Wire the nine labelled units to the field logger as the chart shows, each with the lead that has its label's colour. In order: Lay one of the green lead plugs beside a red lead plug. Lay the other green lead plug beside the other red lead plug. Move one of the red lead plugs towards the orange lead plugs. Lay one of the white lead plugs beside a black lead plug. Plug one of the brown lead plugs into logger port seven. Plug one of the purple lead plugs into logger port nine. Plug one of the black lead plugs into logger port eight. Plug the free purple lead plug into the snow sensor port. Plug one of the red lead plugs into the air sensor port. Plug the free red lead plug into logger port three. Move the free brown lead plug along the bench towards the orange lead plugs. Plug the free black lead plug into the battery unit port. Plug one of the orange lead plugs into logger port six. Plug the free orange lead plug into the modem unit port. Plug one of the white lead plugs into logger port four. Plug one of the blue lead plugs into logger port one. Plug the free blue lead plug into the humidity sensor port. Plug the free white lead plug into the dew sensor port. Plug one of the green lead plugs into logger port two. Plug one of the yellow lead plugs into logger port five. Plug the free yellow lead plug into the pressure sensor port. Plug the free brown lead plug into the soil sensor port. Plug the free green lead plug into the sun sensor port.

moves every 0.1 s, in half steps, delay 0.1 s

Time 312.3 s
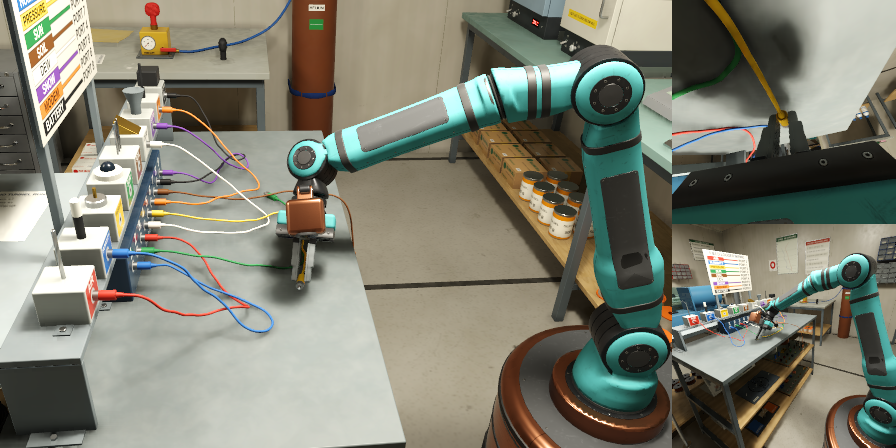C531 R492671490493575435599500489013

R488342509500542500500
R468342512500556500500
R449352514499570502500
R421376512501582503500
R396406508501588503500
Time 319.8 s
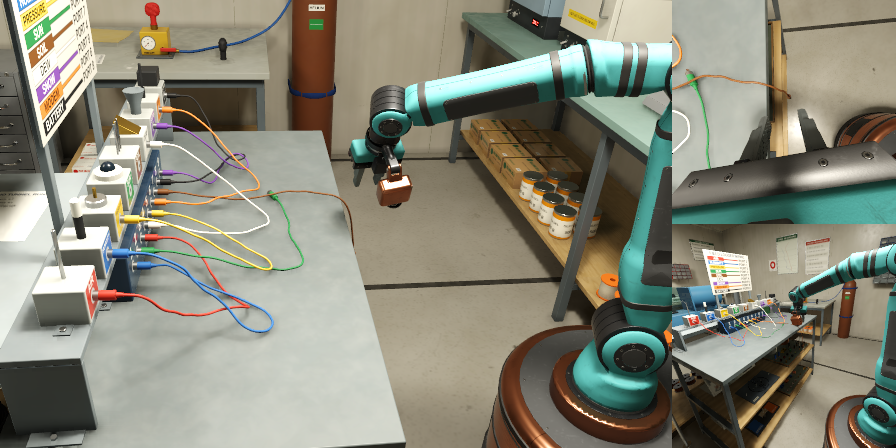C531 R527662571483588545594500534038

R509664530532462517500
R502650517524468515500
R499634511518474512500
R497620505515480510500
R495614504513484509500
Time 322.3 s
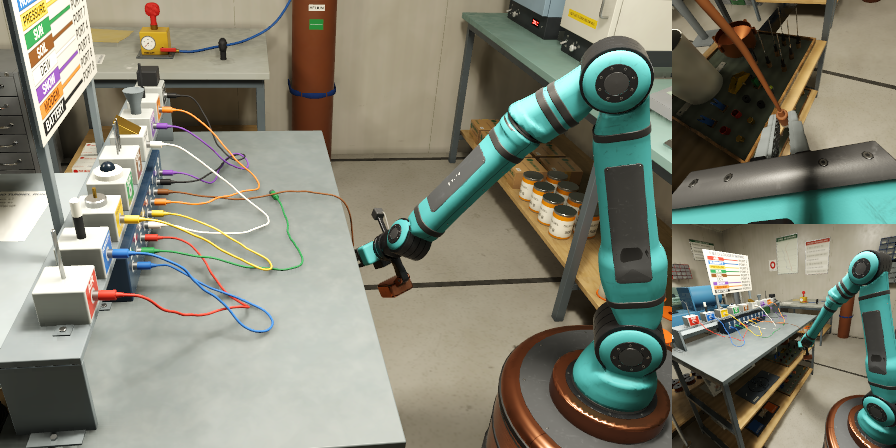C531 R522722587449562559575499566013

R508450498496500498500
R512420495494502494500
R514402491490504493500
R511396488490508490500
R508398486487508491500
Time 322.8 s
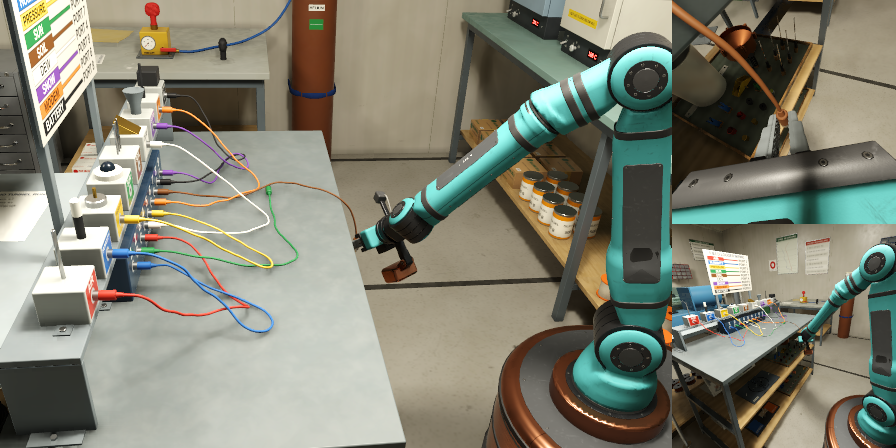C531 R524709586452566557576499565013

R505400482486510488500
R504398480483512489500
R502396476480516487500
R498382470473522483500
R492362460466528479500
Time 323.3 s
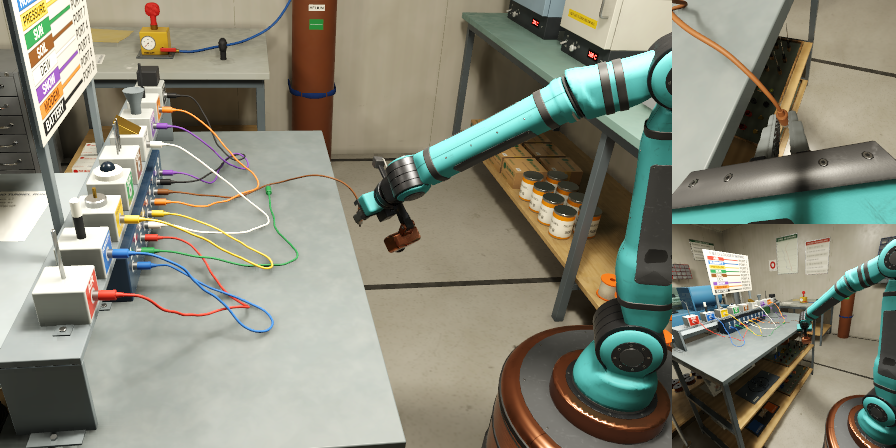C531 R524688582463576553581499558013

R483346448458534477500
R473342440453538477500
R462344436448544479500
R450348437444550481500
R435354435442558485500
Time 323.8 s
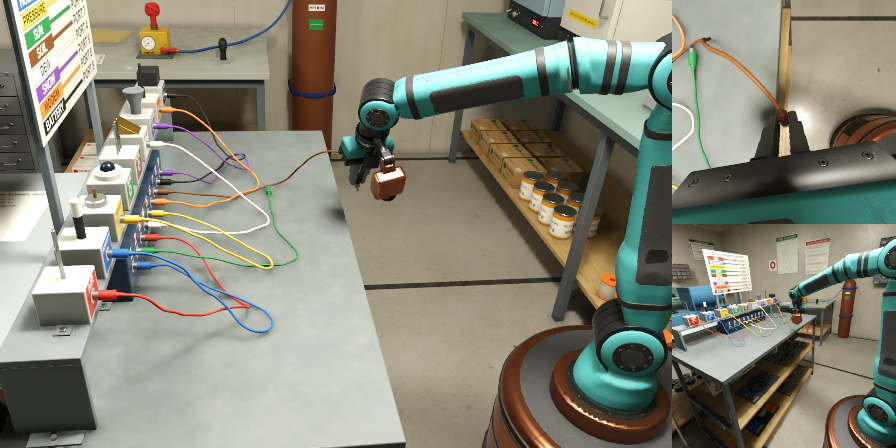C531 R519656571488594531594500535013

R420362434438564489500
R404374434437570495500
R389386436437574503500
R377406441441578509500
R367426442444580515500
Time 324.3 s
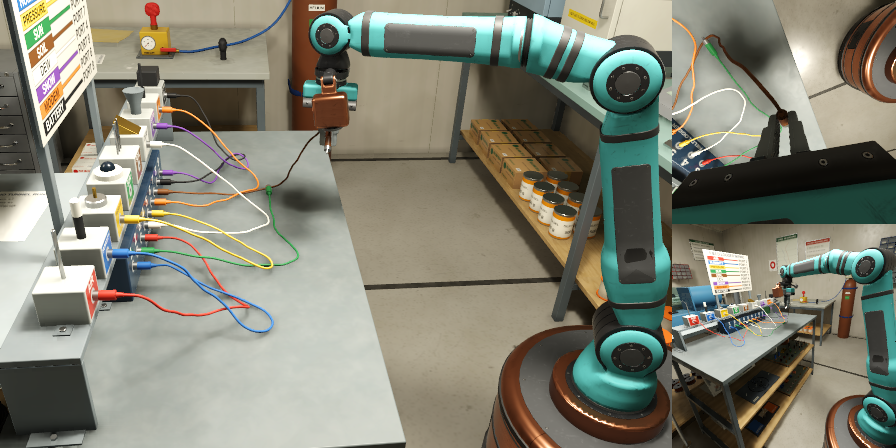C531 R500628557498599489599501487013

R357454448448584520500
R348478453455588524500
R340506459462590528500
R335528466470590530500
R334546472478588529500
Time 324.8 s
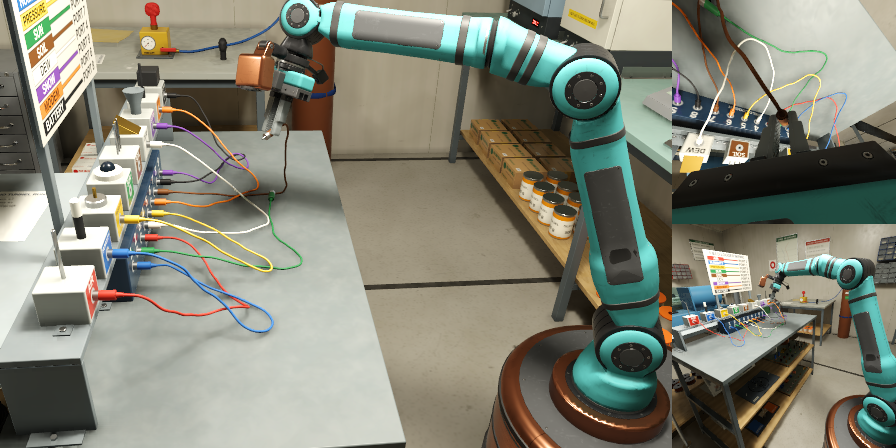C531 R469621546469589466573500432013

R333556476485584528500
R336564480490578522500
R338564481495568518500
R348556482498554512500
R363542485500538509500
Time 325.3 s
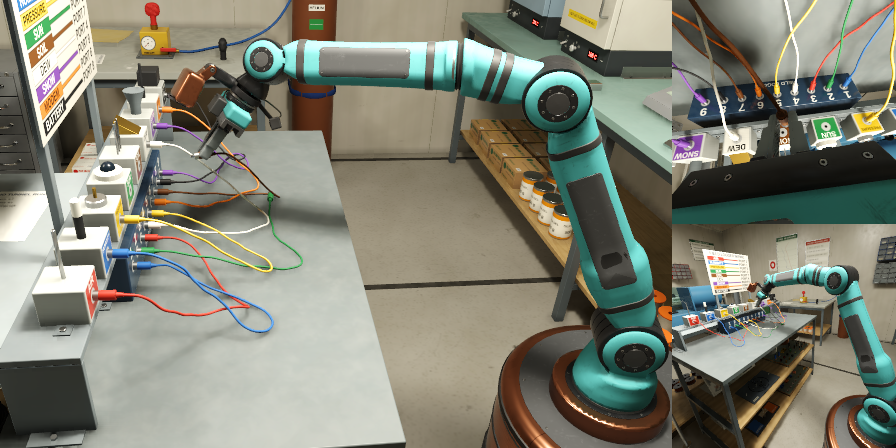C531 R434633541441579484526500403013

R393526488502524505500
R422514492
R455504494501506503500
hold
hold
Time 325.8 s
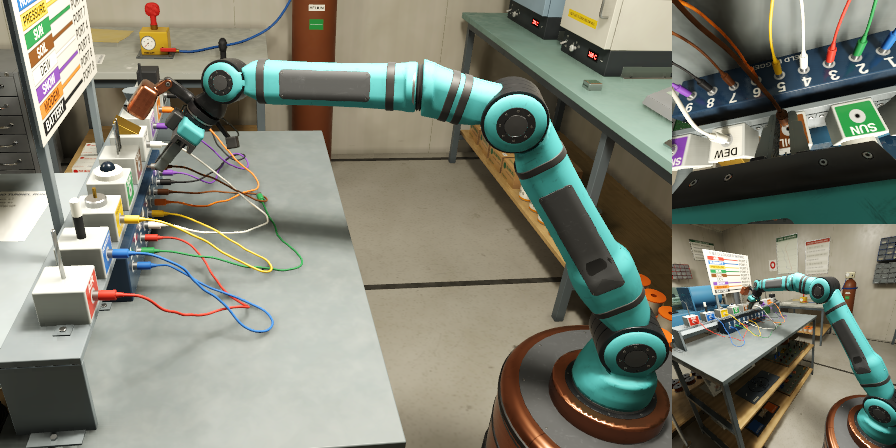C531 R415638539437577493512500401013

R501498498
hold
hold
hold
hold
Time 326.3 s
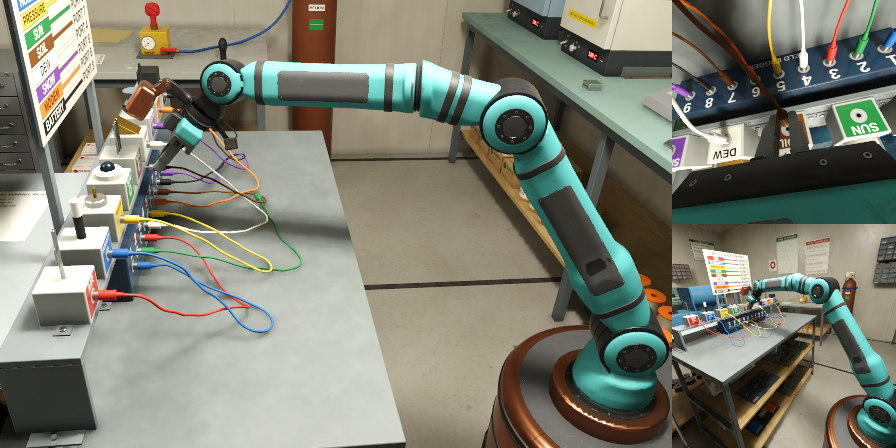C531 R415638539436577493512500401013

hold
hold
hold
hold
hold
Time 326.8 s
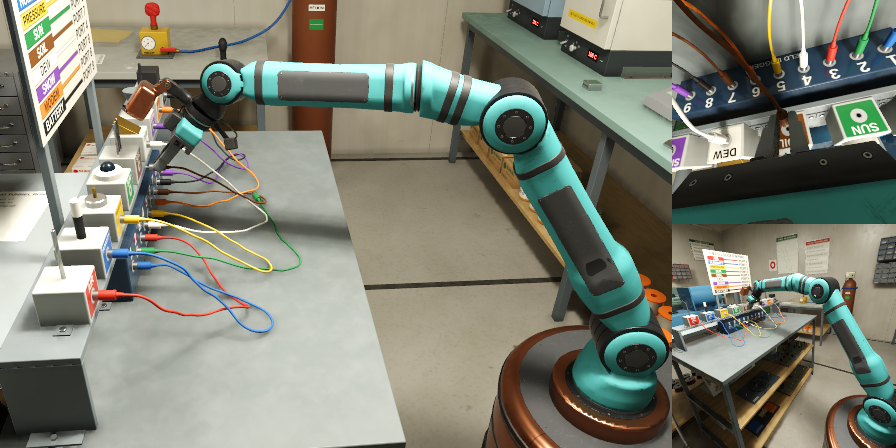C531 R415638539436577493512500401013

hold
hold
hold
hold
hold
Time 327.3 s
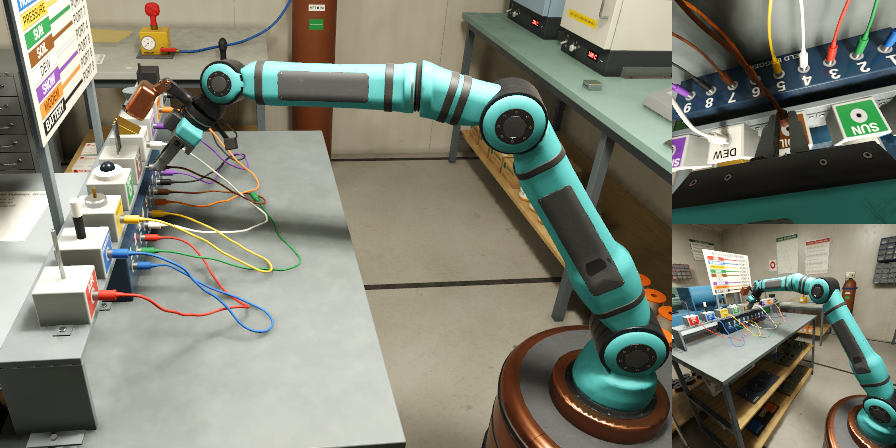C531 R415638539436577493512500401013

R499492497
R496490498499500497500
R490490497
R488494498
R484496496
R484496496
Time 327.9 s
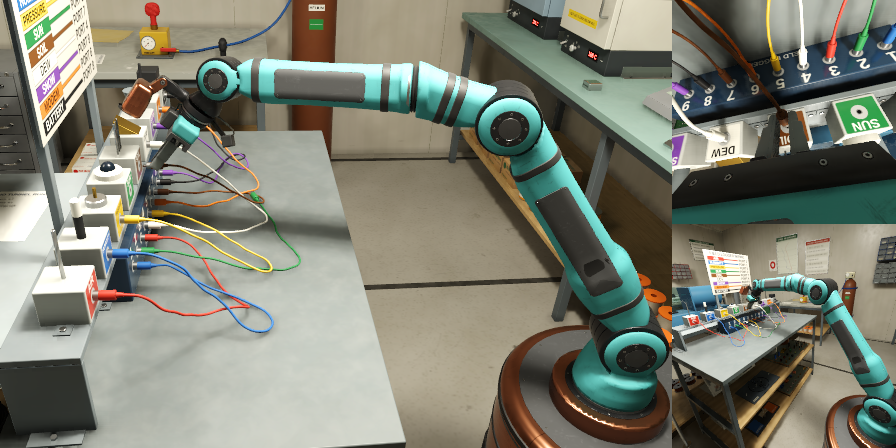C531 R413637539437578492512500401013

R484496496
R481498497
R480496496
R475498496501500503500
hold
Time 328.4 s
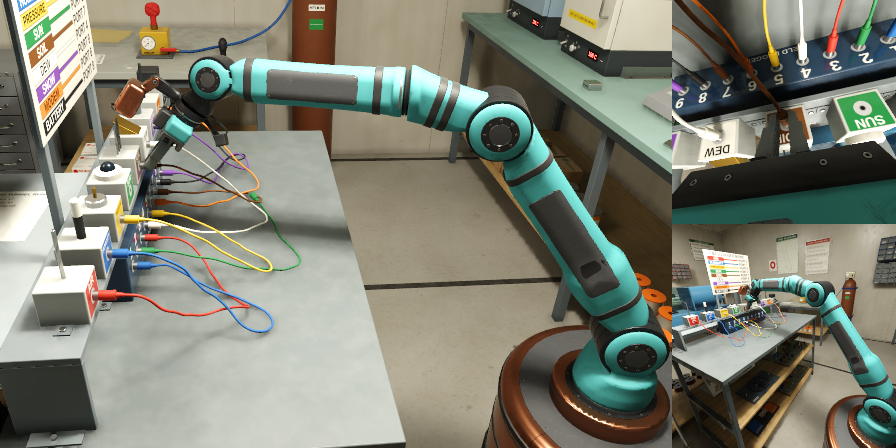C531 R410637538438578492512500401013

hold
hold
R492498498
R498498499
R503498499
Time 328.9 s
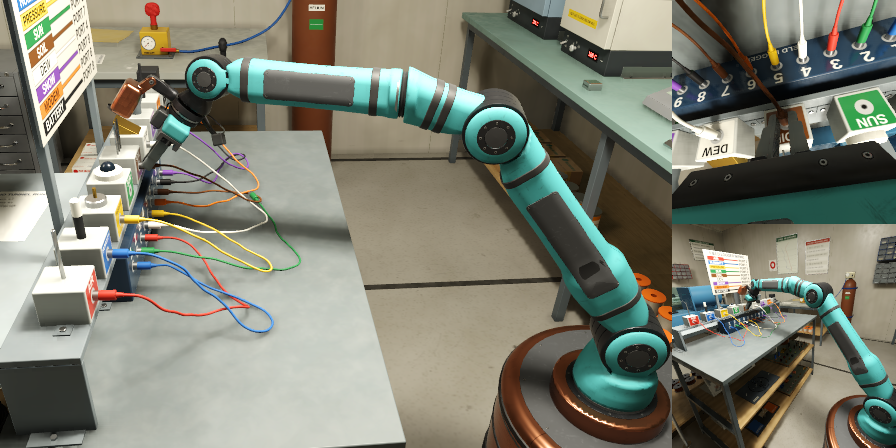C531 R409637538439579492512500401013

R507498499
hold
hold
hold
hold
R504496497500500500518
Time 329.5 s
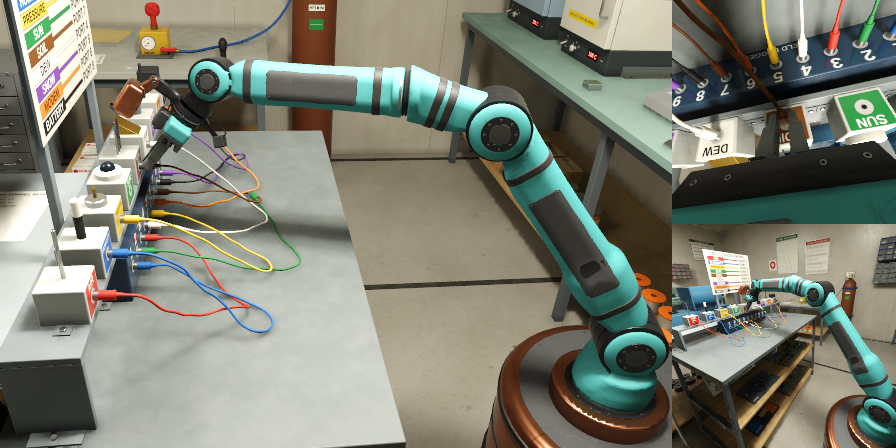C531 R409637538437577492512500401013

hold
hold
hold
R504496500501500498495
R520488501501504498500
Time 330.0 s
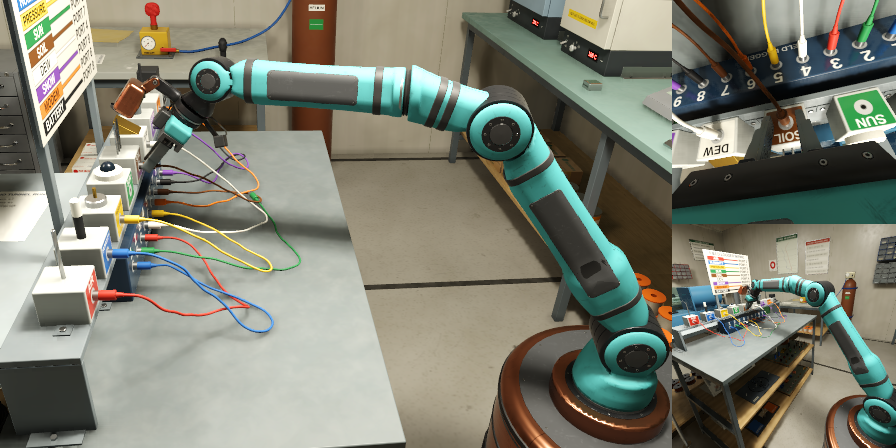C531 R410637538437577492512500401031

R543480505500512500500
R581474510500532500500
R614476516499554502500
R635490520500572500500
R642504524502582501500
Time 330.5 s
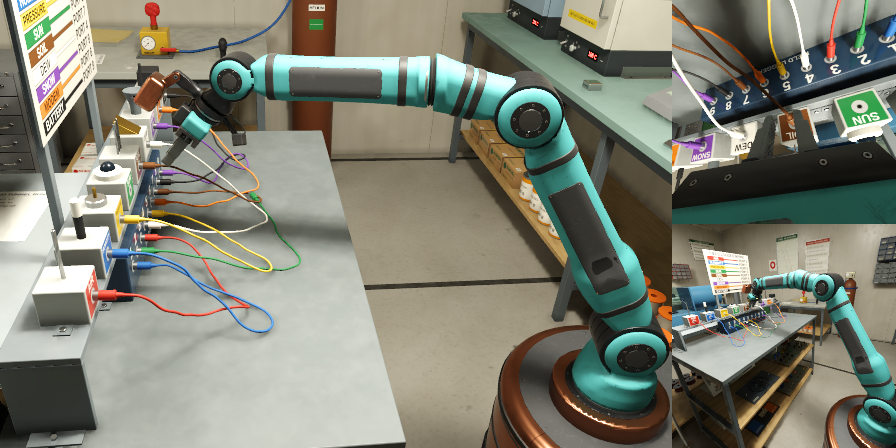C531 R423634541437577505492499400026

R639522525502588501500
R636534526502590501500
R637548524503592499500
R639562525501592498500
R637578524503592499500
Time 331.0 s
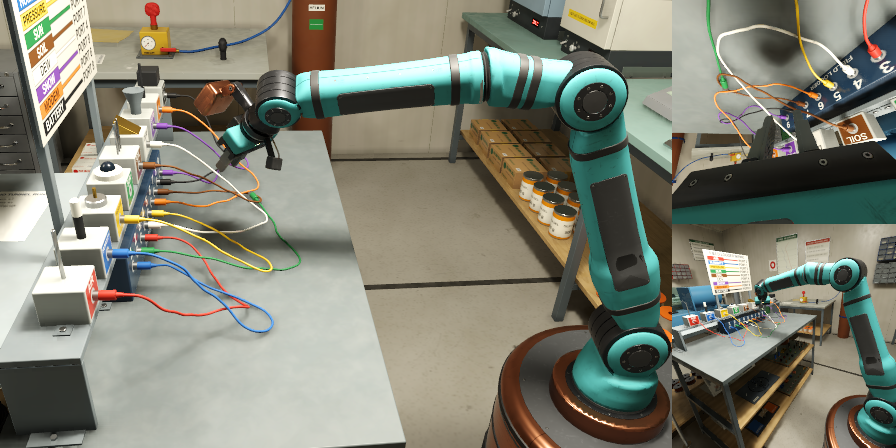C531 R452641546452577541434499425026

R630590524503588499500
R608596519503576499500
R580594516501560498500
R547580509501540498500
R522562505
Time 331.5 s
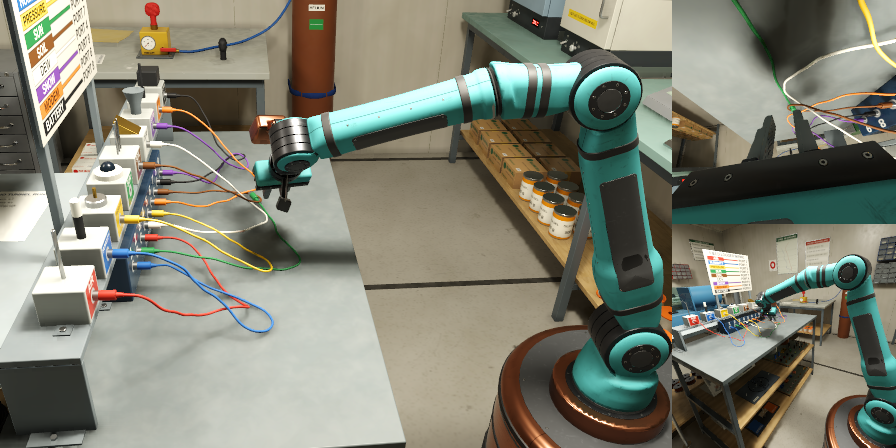C531 R475659551480577561404499471026

R509536500501510498500
hold
hold
hold
R499514502
R495530502498500499500
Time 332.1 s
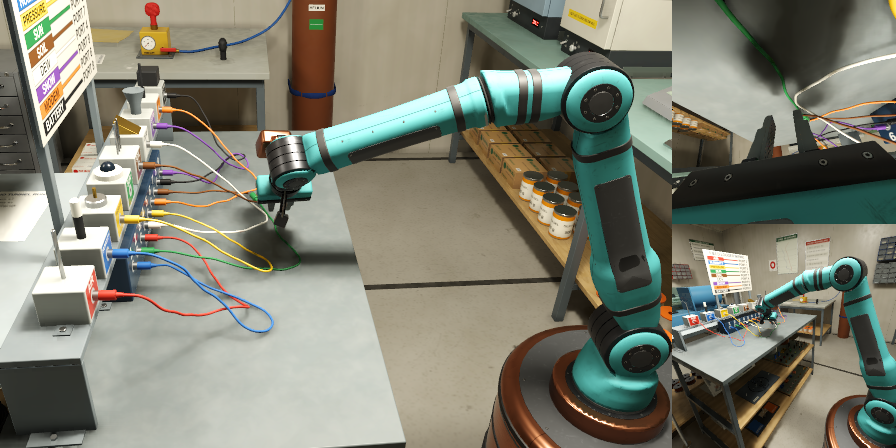C531 R477666551485576563403500477026

R492546502
R491550500
R493544501
R496532500
R498516499
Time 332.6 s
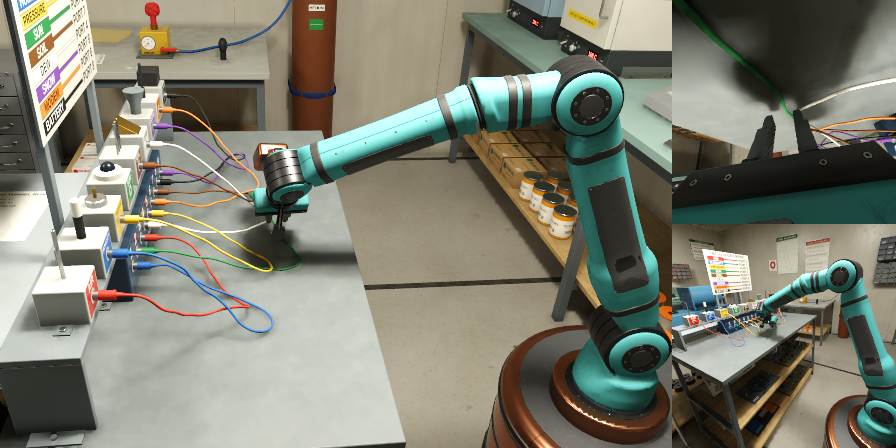C531 R475675551486577562403500477026

hold
hold
R502498501500500500474
hold
hold
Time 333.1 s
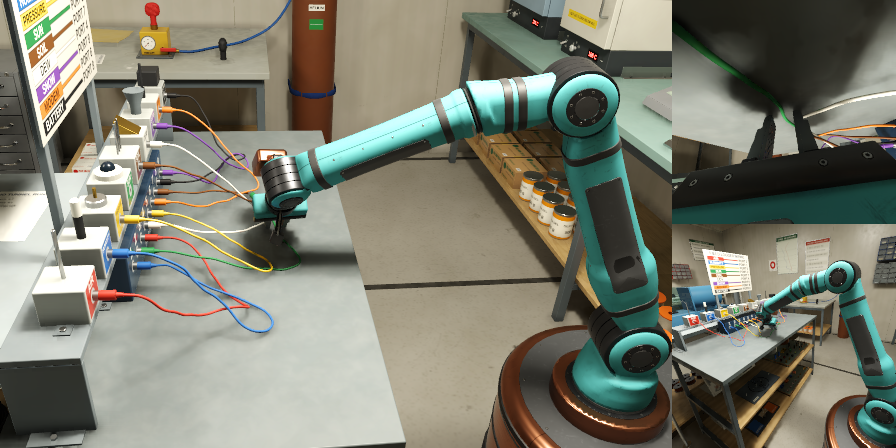C531 R474677551486577562403500477016

hold
R502496496
R507496488
R512494477
R524494460
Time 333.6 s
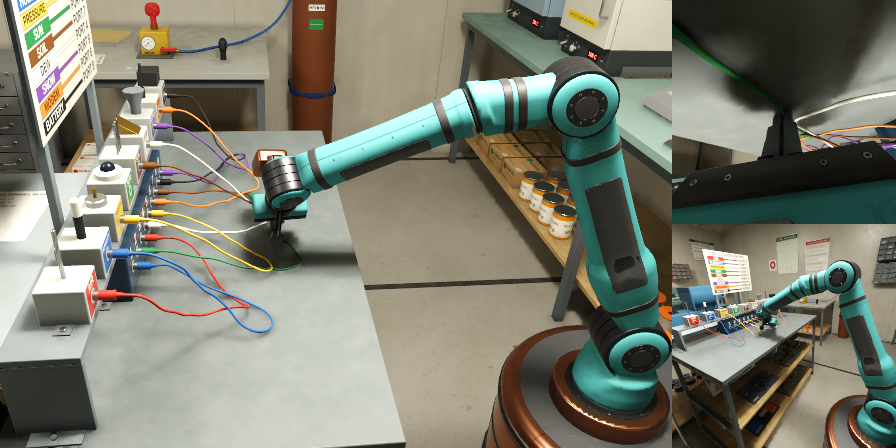C531 R475677551486577562403500478002

R536492446
R547492439
R556492439
R562496445
R567498452
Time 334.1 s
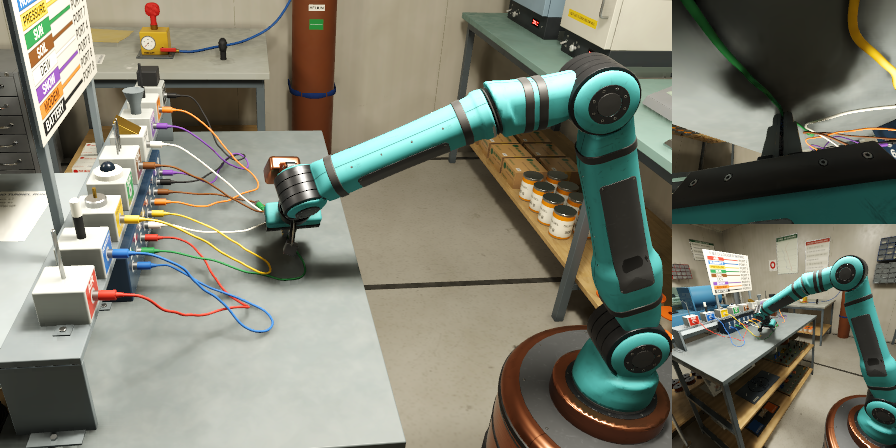C531 R483676540485577563403500477002

R566500461
R566500470
R559502479
R551502486
R538500493
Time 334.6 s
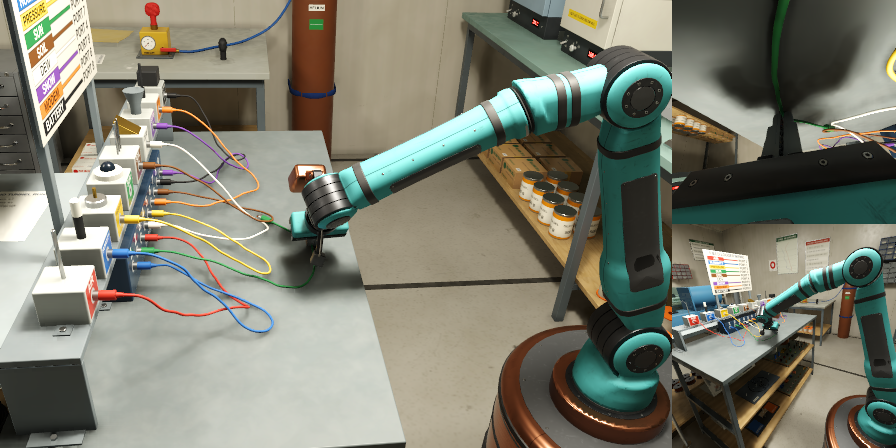C531 R495677533485577562403500477002

R527500496
R514498499
hold
hold
hold
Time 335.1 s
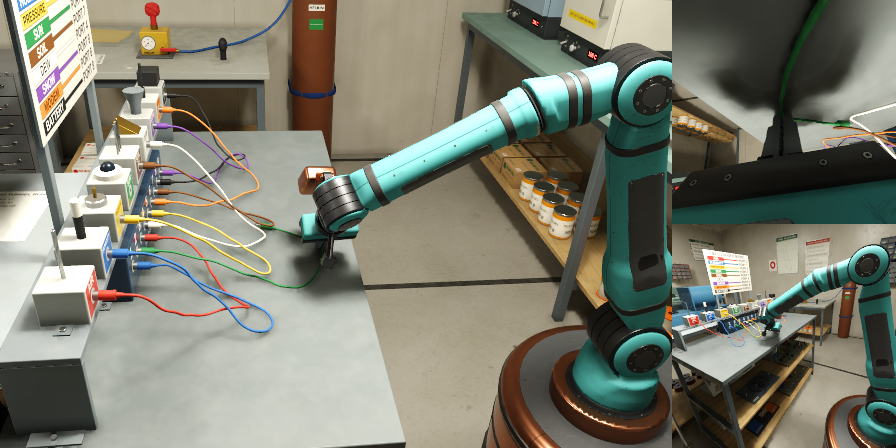C531 R501677532486577562403500477002

hold
hold
hold
hold
hold
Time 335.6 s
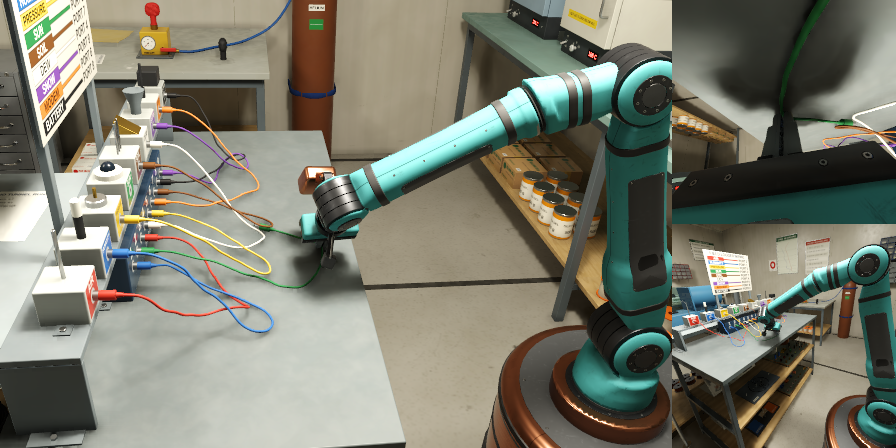C531 R501677532486577562403500477002

hold
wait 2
R510498494500496500500
R520496488500492500500
R535496478500484500500
R545494472500480500500
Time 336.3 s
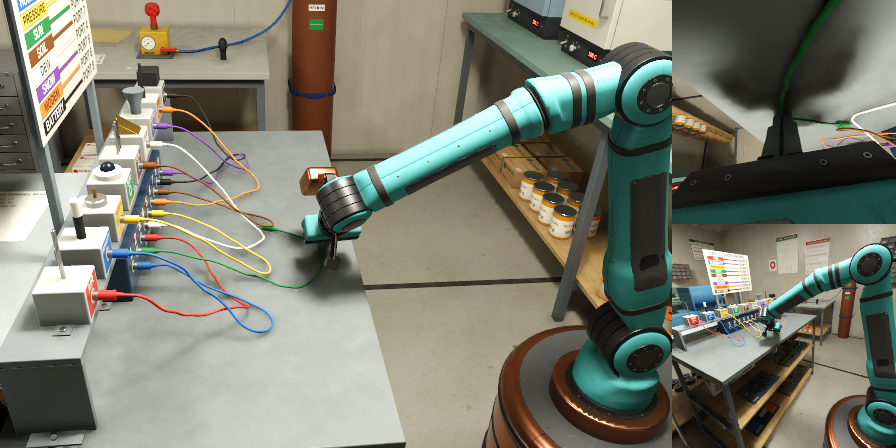C531 R502677531484577562403500475002

R551496468500476500500
R549496467500476500500
R545498472500480500500
R536500476500484500500
R527500483500488500500
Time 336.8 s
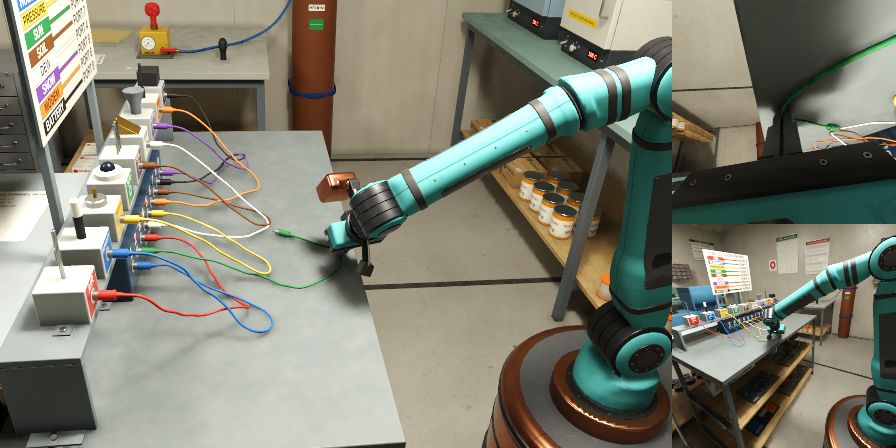C531 R512677525474577559409500460002

R520500488498490499500
hold
hold
R503498499
hold
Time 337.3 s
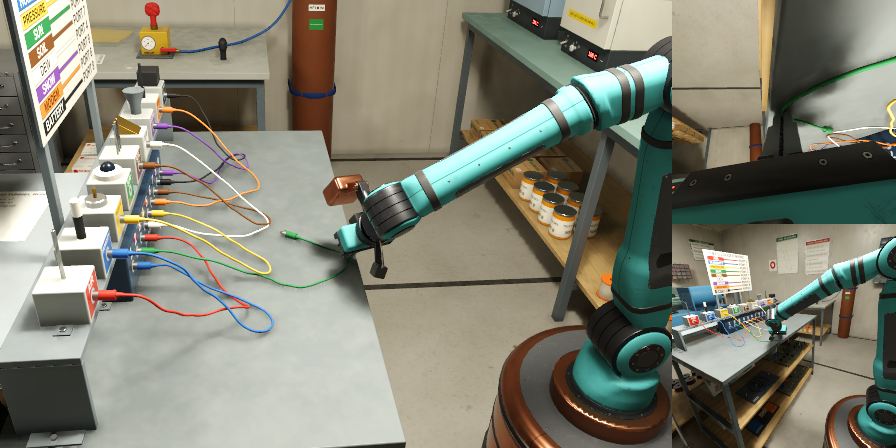C531 R515677523471577557411500455002

hold
hold
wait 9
R502498501502500501523
hold
hold
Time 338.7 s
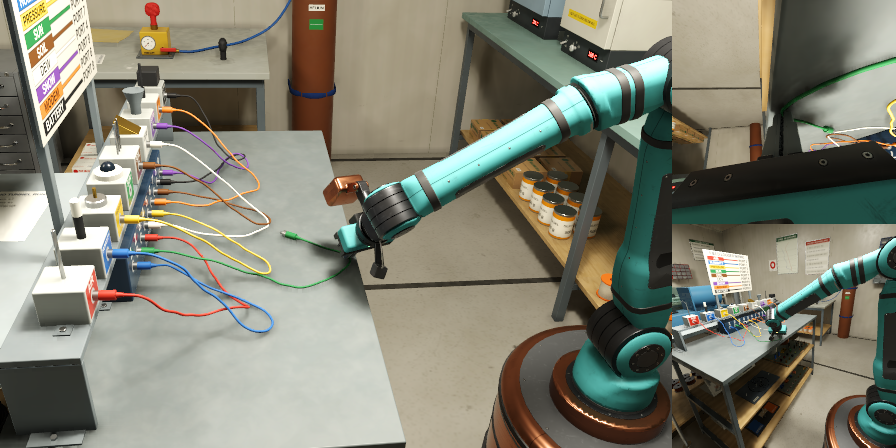C531 R515677522471577557411500455002

hold
R501494498500500500509
R500474496500498500500
R492452498500492500500
R460428515499474502500
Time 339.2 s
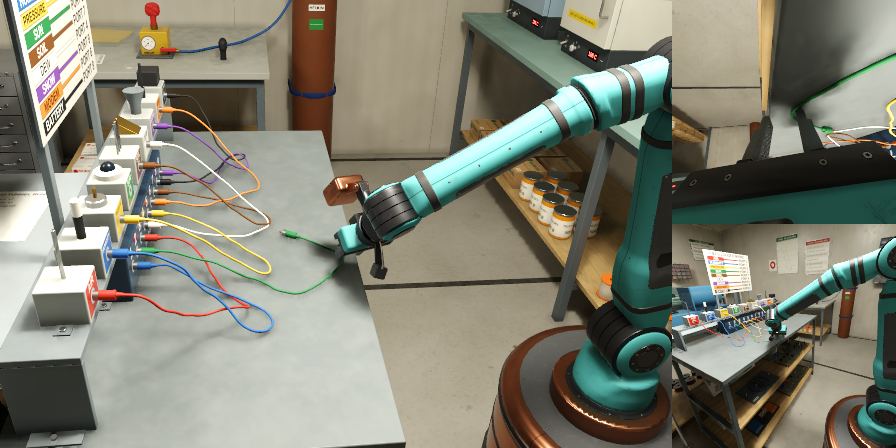C531 R515676522471577557411501455034

R424420536499454502500
R387424562501436503500
R372440577501428503500
R376470579503430504500
R392496569503440504500
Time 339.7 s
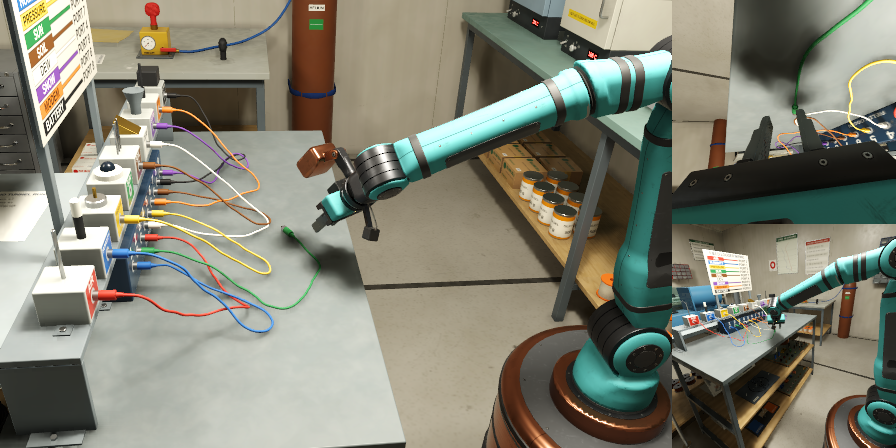C531 R499662530454577545430500429034

R428522545503458504500
R460530524501476503500
R486526509
hold
hold
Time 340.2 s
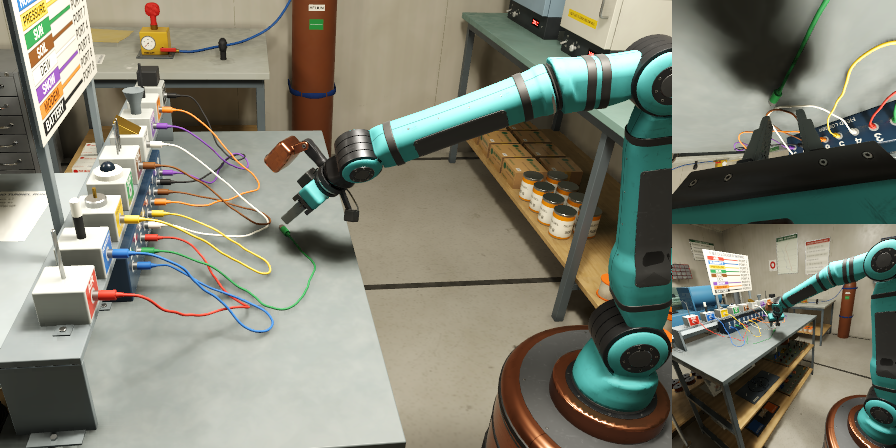C531 R483665539442576530454500411034

hold
hold
hold
hold
hold
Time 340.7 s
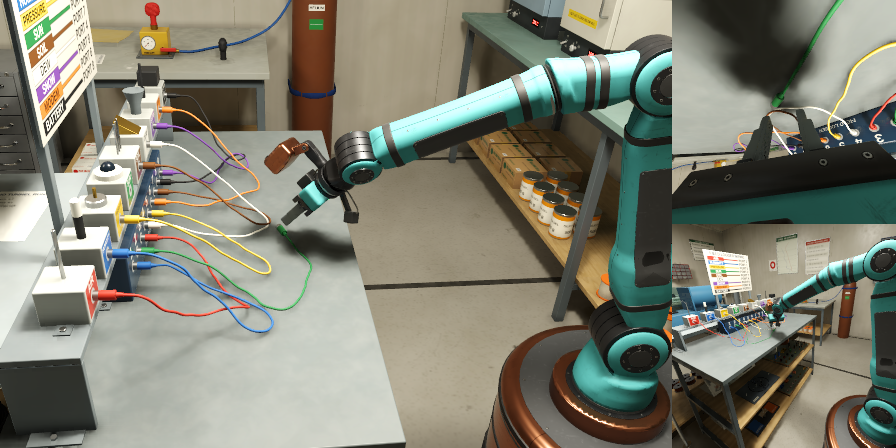C531 R483666539442576530454500411034

hold
hold
hold
hold
hold
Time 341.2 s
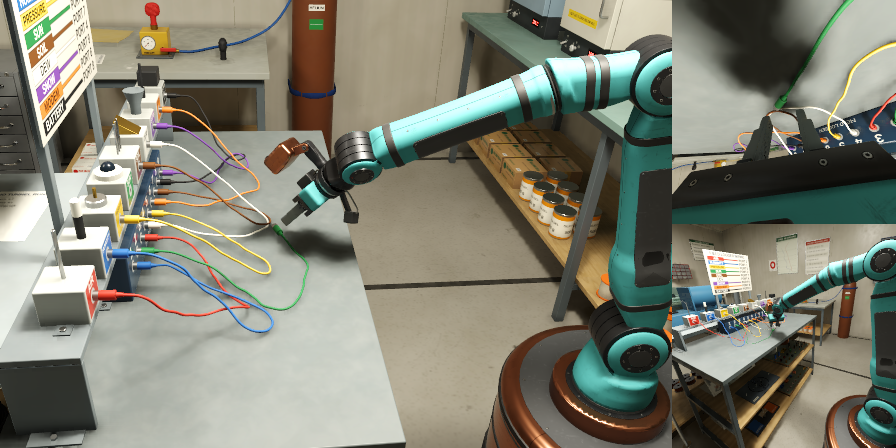C531 R483666539442576530454500411034

hold
hold
hold
hold
hold
